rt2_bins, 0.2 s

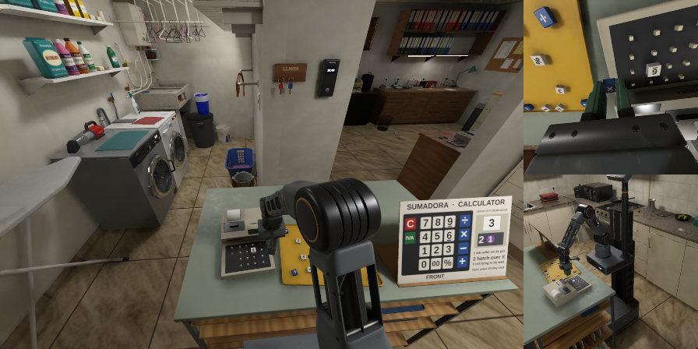R 461 86 80, -1 -1 -100, -6 100 -1, 18. Base. Camera 28 159 702, 82 -7 -57, -9 -100 0

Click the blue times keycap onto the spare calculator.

0 127 148 123 128 128 128 255 128 128 128
